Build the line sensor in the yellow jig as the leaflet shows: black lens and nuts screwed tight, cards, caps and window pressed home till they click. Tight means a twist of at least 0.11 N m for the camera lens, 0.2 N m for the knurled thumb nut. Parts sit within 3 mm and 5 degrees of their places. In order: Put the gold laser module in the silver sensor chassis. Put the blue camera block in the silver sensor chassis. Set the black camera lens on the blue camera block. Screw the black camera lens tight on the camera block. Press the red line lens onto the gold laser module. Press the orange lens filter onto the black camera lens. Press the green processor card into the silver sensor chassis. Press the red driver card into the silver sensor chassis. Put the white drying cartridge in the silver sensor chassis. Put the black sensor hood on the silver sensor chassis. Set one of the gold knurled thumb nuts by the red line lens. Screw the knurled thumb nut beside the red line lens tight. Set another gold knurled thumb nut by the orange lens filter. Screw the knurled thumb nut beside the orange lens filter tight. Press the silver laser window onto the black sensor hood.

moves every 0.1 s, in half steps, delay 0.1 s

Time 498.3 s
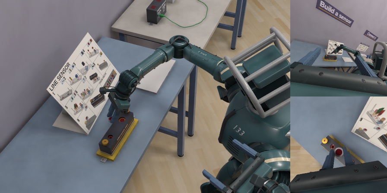C547 R444812510458588479455500589027e522768576 L535718396436507576574479564110e561786334

R488554458500492500500
R493556481500498500500
R497544493
R500524500
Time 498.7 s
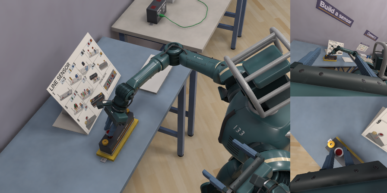C547 R441823502459588476449500586027e516773569 L535718396436507576574479564110e561786334

hold
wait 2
R502502500
R504506501
R504510501
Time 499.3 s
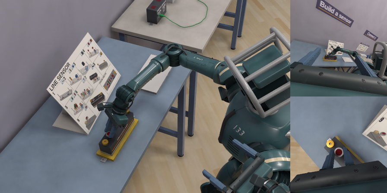C547 R441824503459588476450500586027e516773569 L535718396436507576574479564110e561786334

R502510502
R502510502
R500512500
R500512498
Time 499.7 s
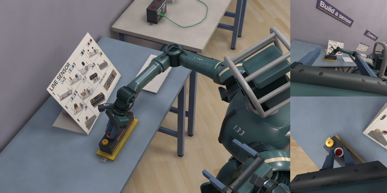C547 R442827503459588476450500586027e517774569 L535718396436507576574479564110e561786334

R500512500
R502514500
R502518500
R502524500
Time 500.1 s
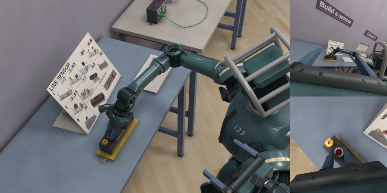C547 R441827503458587476450500586027e517775569 L536718396436507576574480564110e561786334

R502528500
R502528500
R502528500
hold
hold
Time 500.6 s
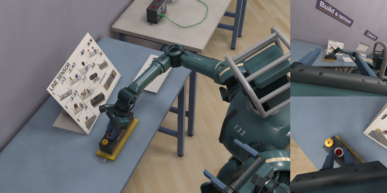C547 R441828503457587476450500586027e517775569 L536718396436507576574480564110e561786334

R502516500
R502504500501500494510e495492495
R502502500
hold
hold
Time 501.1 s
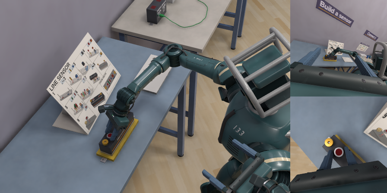C547 R442828503459588476450501586037e517774569 L535718396436507576574479564110e561786334

R500496500
R498482500500502500500
R500464500500504500532
R510442502500514500500
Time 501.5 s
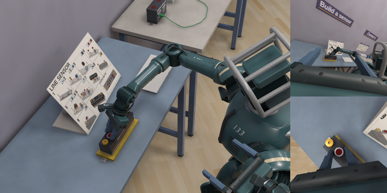C547 R441825503459588476451500587037e517773569 L535718396436507576574479564110e561785334

R523426506500526500500
R545422509500532502500
R565428512500532500500
R573436513500532500500
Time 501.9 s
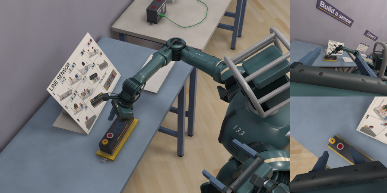C547 R451808505455588486470500596069e520766573 L535718396436507576574479564110e561786334

R567444513500530500500e519470519
R551456508500522498500e513470510
R536470506500514498500e507482505
R518488503500508498500
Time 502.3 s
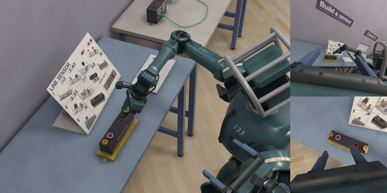C547 R462799506453588493486500599069e523761576 L536718396436507576574479564110e561786334

R506496501
hold
hold
hold
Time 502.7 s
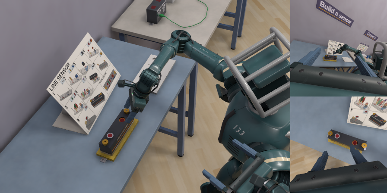C547 R464798507453588494489500599069e523761576 L535718396436507576574479564110e561786334

hold
hold
hold
hold
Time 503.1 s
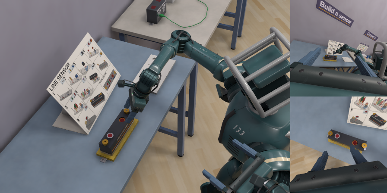C547 R463798507453588494488500599069e523761576 L535718396436507576574479564110e561786334

hold
hold
hold
hold
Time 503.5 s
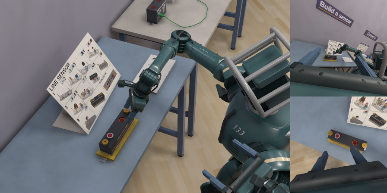C547 R463798507453588494488500599069e523761576 L535718396436507576574479564110e561786334

done
